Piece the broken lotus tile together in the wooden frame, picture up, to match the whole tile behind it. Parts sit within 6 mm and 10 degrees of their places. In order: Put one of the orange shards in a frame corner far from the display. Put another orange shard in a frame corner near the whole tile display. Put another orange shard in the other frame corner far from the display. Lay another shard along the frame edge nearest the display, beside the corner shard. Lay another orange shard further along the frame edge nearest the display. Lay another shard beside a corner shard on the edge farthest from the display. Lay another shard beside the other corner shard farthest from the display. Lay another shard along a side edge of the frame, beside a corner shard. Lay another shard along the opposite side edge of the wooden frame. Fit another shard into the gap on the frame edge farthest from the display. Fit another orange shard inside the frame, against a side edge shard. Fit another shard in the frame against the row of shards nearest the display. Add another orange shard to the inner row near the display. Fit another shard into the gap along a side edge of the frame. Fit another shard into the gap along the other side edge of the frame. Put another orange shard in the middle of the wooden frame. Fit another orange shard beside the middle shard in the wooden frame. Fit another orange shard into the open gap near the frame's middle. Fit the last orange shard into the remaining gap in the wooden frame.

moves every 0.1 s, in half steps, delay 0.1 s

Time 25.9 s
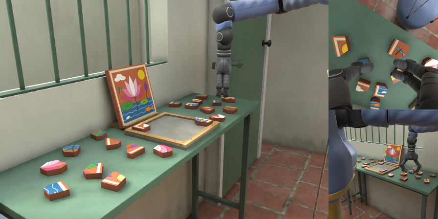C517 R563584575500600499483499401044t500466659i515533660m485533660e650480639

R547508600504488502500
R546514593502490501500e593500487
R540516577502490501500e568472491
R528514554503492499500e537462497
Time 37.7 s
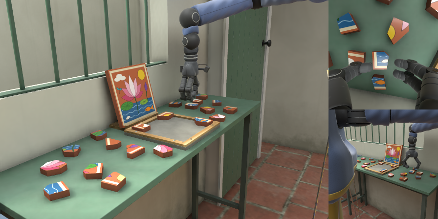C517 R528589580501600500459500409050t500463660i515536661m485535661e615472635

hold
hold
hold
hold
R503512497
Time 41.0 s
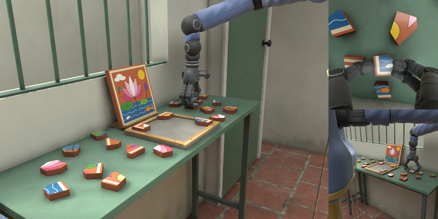C517 R529596582500600500454500411040t500469659i515531660m485531660e615473635

R503488499
R501478492500494500500
R497466477500482500500
R494458456500466500500
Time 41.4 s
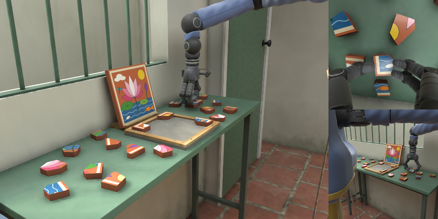C517 R529593581500600500456500410040t500469659i515531660m485531660e615473635

R490456434500450500500e460490491
R485462412500432500500e439488484
R483472396500418500500e421492476
R483484387501412498500e412496467
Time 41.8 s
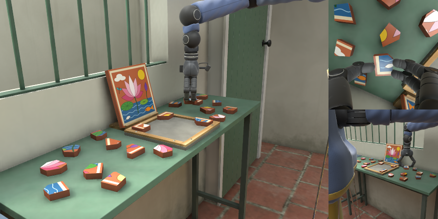C517 R526586566500600500496500400040t500469659i515531660m485531660e607471633

R481492382500408500500e403498461
R480496384500408500500e401500456
R482496383500408500500e399500451
R482496384500410500500e402496445
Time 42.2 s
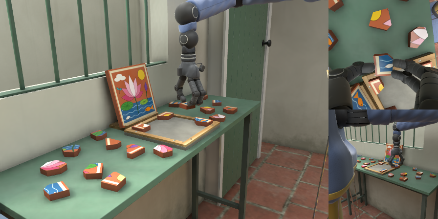C517 R521585542501600500559500419040t500469659i515531660m485531660e586470625

R482496384499410502500e404498444
R482496383499408502500e405500438
R482494384500408500500e406498432
R482496384500408500500e407494423
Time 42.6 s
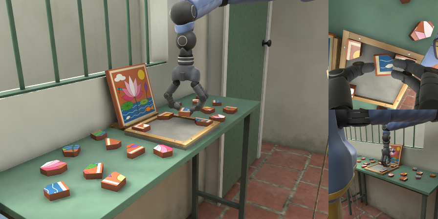C517 R517584518500600500596500473040t500469659i515531660m485531660e565469612

R482496384500410500500
R483494385499412502500
R484496390499414502500
R484498403499424502500e435480420
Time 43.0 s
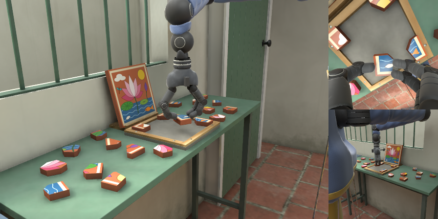C517 R512584494501600500593499537040t500469659i515531660m485531660e545468594

R488500420500436500500e443454422
R493502442500454500500e460448443
R496504465499472502500t500509495m500495498e478464462
R497500483499486502500e490480483
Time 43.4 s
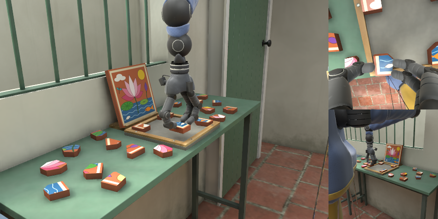C517 R510585479501600501569499572040t500469659i515531660m485531660e532461577

Re498496499
hold
hold
hold
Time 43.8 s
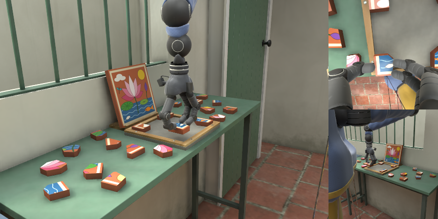C517 R509586478500600500567500575040t500469659i515531660m485531660e530458574

hold
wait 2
R503502499501500498500
R501506498
R502508496502500496500
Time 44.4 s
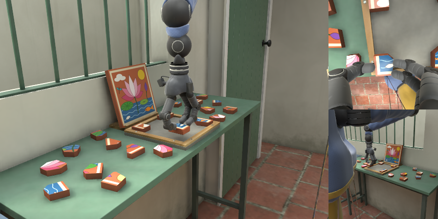C517 R509586478501600500567499574040t500469659i515532660m485531660e530458574

R502508496
R501510498
R501508498
R503508499
